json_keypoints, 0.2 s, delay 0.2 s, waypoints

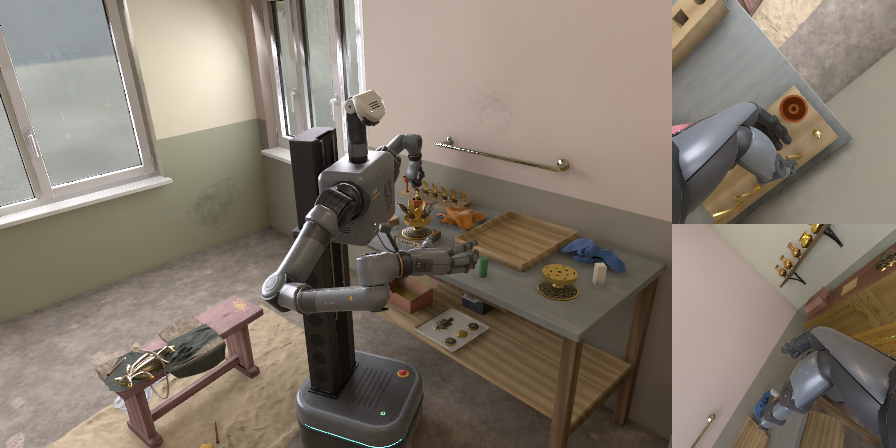R 439 -344 365, 20 98 -6, 98 -20 -2, 96, tips 17 -10 123, 28 100 125, 6 105 125, -18 104 121. L 5 843 92, 32 67 -67, 36 57 74, 24, tips 17 -27 124, 25 -67 124, 6 -68 125, -13 -40 67. Base. Camera 691 -1453 933, -42 81 -41, 90 43 -7
{"right": {"points": [415.5, -461.6, 372.5, 382.6, -332.6, 366.1, 496.2, -355.9, 364.3], "thumb": [16.7, -10.4, 122.6], "index": [28.4, 99.7, 125.5], "middle": [5.6, 104.7, 124.9], "ring": [-17.7, 104.3, 121.1]}, "left": {"points": [-33.2, 763.2, 172.6, 13.2, 856.0, 108.4, -2.7, 830.6, 75.6], "thumb": [17.1, -26.5, 123.5], "index": [25.3, -66.8, 124.5], "middle": [5.6, -68.0, 125.0], "ring": [-13.1, -40.3, 66.6]}, "base": [0.0, 0.0, 0.000]}

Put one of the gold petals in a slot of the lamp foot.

{"right": {"points": [415.7, -460.0, 372.9, 383.0, -331.0, 366.6, 496.6, -354.4, 364.5], "thumb": [16.9, -11.1, 122.1], "index": [29.0, 103.6, 124.6], "ring": [-18.0, 104.8, 121.1]}, "left": {"points": [-22.0, 776.0, 147.9, 22.7, 866.4, 80.6, 10.4, 846.7, 54.9], "thumb": [17.1, -34.8, 121.6], "index": [25.3, -63.6, 123.5], "middle": [5.6, -63.4, 123.4], "ring": [-13.1, -40.3, 63.6]}, "base": [0.0, 0.0, -0.001]}
